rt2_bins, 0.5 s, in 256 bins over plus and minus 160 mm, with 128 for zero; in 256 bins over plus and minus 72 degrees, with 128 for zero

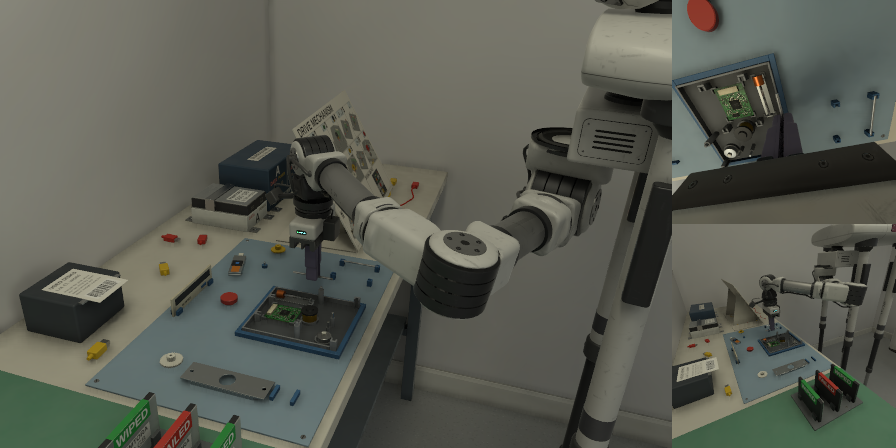R 627 157 58, 0 -1 -100, 14 -99 1, 3. Base. Camera 192 977 584, 39 -82 -42, -90 -44 3

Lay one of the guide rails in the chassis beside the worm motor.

0 140 160 110 128 128 129 255 128 128 128
